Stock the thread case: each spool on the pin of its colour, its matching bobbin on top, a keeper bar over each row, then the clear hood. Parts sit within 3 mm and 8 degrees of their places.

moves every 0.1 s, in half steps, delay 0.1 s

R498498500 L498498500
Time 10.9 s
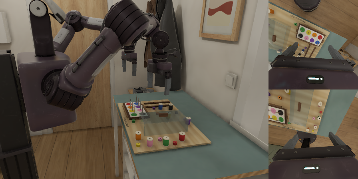C520 R525574442500600500552500415110e493504374 L490577526500600500448500585110e413502525

R498496500 L496496499
R496486499e503488507 L496488499e506490499
R496474499e503474505 L496474499e506476499
R496462499e503464505 L496462499e506466499
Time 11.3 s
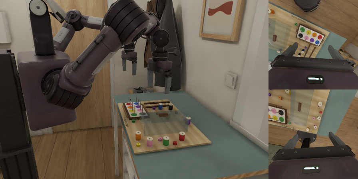C520 R525571442500600500552500415110e493501374 L490574526500600500448500585110e413499525

R496452497e499458508 L496454499e507460497
R498446500e496454510 L498448500e507458493
R498454500e501458508 L498452500e507460495
R498460500e503460507 L498458500e506462499
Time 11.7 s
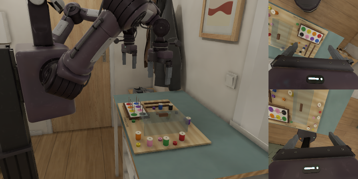C520 R525560442500600500552500415110e492491374 L490564526500600500448500585110e413489524

R498460500e503460507 L498460500e506462499
R498458500e503460507 L498460500e506462499
R496458499e503460507 L496460499e506462499
R496460499e503460507 L496460497e506462499
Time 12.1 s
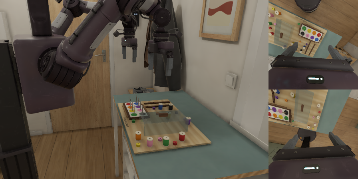C520 R525551442500600500552500415110e492482374 L490555526500600500448500585110e413480524

R496458499e501460506 L498456500e507460497
R496458499e503460507 L498458500e507462497
R498460500e503460507 L496460499e506464499
R498460500e503460507 L496460499e506462499
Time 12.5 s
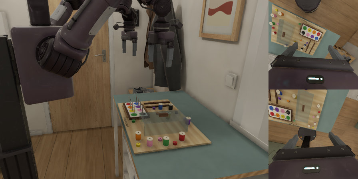C520 R525542442500600500552500415110e492473374 L490545526500600500448500585110e413471524

R496458499e503460507 L498458500e507462497
R496462499e503462507 L498462500e508464499
R496472499e507466505 L496472497e507468505
R498484500e507480505 L496484499e506480503
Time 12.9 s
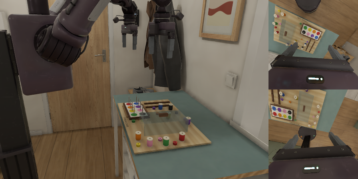C520 R525535442500600500552500415110e493464374 L490538526500600500448500585110e413463525

R498494500
L496500499
hold
hold
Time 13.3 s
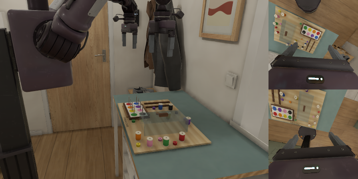C520 R525534442500600500552500415110e493464374 L490537526500600500448500585110e413462525

hold
B500500498
B501500491
B502501481
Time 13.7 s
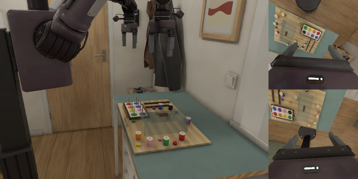C520 R525534441500600500551500414110e492464373 L491537525500600500449500586110e414462525

B503502471
B503502461
B504502453
B505502446
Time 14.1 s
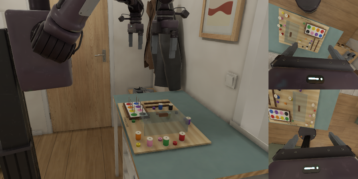C520 R527534430500600500543500410110e489464367 L501537518500600500457500590110e422462524

B506502439
B506503432
B507503428
B507503425
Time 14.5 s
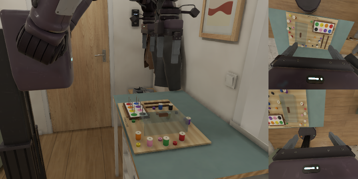C520 R526534403500600500521500402110e474464349 L521537495500600500478500598110e447462518

B507503422
B507503422
B508503422
B507503423
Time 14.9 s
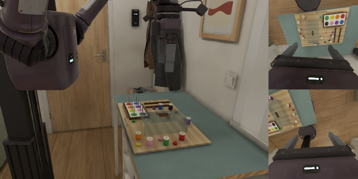C520 R519534376500600500497500400110e455464336 L536537466500600500503500600110e470462506

B507503426
B506503431
B506503436
B505503443
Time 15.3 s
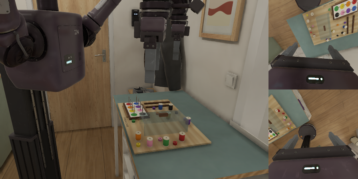C520 R509534356500600500478500402110e440464330 L542537441500600500522500598110e484462495

B505502450
B504501458
B503501466
B502501476
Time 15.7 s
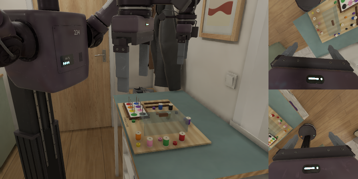C520 R498534341500600500463500407110e424464326 L544537419500600500537500593110e496462480

B501501486
hold
hold
hold
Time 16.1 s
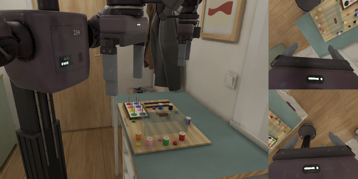C520 R495534339500600500461500408110e421464326 L544537416500600500539500592110e498462478

hold
hold
hold
hold
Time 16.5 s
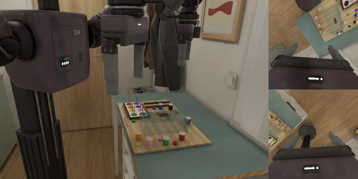C520 R496534339500600500461500408110e421464326 L544537416500600500539500592110e498462478

hold
L497528506500500500460
L496560510500502500460
L494586515500504500460
